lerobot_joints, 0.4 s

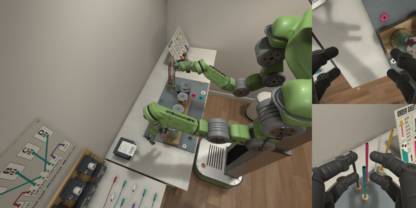R joints -6 -30 61 92 118 86 -80, 569 -295 306, 72 -51 -47, -58 -82 0, 17, tips 18 -17 146, 18 16 147, -18 17 146, -18 -16 147. L joints 9 -4 84 35 64 -153 118, 529 268 243, 0 0 -100, -46 -89 0, 76, tips 18 46 146, 18 -46 147, -18 -46 146, -18 46 147. Torso joints 776. Base. Camera 359 565 1022, 27 -52 -81, -93 -35 -8
{"right_j1.pos": -5.6, "right_j2.pos": -30.3, "right_j3.pos": 61.1, "right_j4.pos": 92.1, "right_j5.pos": 117.8, "right_j6.pos": 85.7, "right_j7.pos": -79.6, "right_grip.pos": 13, "right_thumb_x.pos": 18.3, "right_thumb_y.pos": -16.5, "right_thumb_z.pos": 146.5, "right_index_x.pos": 18.4, "right_index_y.pos": 16.5, "right_index_z.pos": 146.8, "right_middle_x.pos": -18.4, "right_middle_y.pos": 16.6, "right_middle_z.pos": 146.3, "right_ring_x.pos": -18.4, "right_ring_y.pos": -16.3, "right_ring_z.pos": 146.7, "left_j1.pos": 8.8, "left_j2.pos": -4.3, "left_j3.pos": 84.1, "left_j4.pos": 35.0, "left_j5.pos": 63.9, "left_j6.pos": -152.7, "left_j7.pos": 118.0, "left_grip.pos": 61, "left_thumb_x.pos": 18.4, "left_thumb_y.pos": 46.3, "left_thumb_z.pos": 146.4, "left_index_x.pos": 18.4, "left_index_y.pos": -46.1, "left_index_z.pos": 146.5, "left_middle_x.pos": -18.4, "left_middle_y.pos": -46.2, "left_middle_z.pos": 146.4, "left_ring_x.pos": -18.4, "left_ring_y.pos": 46.3, "left_ring_z.pos": 146.5, "t1.pos": 775.9, "forward.pos": 0.0, "left.pos": 0.0, "turn_left.pos": 0.0}

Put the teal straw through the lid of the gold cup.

{"right_j1.pos": -5.0, "right_j2.pos": -29.9, "right_j3.pos": 60.6, "right_j4.pos": 91.6, "right_j5.pos": 118.5, "right_j6.pos": 84.8, "right_j7.pos": -79.4, "right_grip.pos": 14, "right_thumb_x.pos": 18.3, "right_thumb_y.pos": -16.7, "right_thumb_z.pos": 146.5, "right_index_x.pos": 18.4, "right_index_y.pos": 16.9, "right_index_z.pos": 146.9, "right_middle_x.pos": -18.4, "right_middle_y.pos": 16.3, "right_middle_z.pos": 146.6, "right_ring_x.pos": -18.4, "right_ring_y.pos": -16.2, "right_ring_z.pos": 146.9, "left_j1.pos": 8.8, "left_j2.pos": -4.3, "left_j3.pos": 84.0, "left_j4.pos": 35.0, "left_j5.pos": 63.9, "left_j6.pos": -152.7, "left_j7.pos": 118.0, "left_grip.pos": 61, "left_thumb_x.pos": 18.4, "left_thumb_y.pos": 47.1, "left_thumb_z.pos": 145.9, "left_index_x.pos": 18.4, "left_index_y.pos": -46.5, "left_index_z.pos": 146.5, "left_middle_x.pos": -18.4, "left_middle_y.pos": -46.5, "left_middle_z.pos": 146.4, "left_ring_x.pos": -18.4, "left_ring_y.pos": 47.2, "left_ring_z.pos": 146.4, "t1.pos": 775.8, "forward.pos": 0.1, "left.pos": 0.0, "turn_left.pos": 0.0}
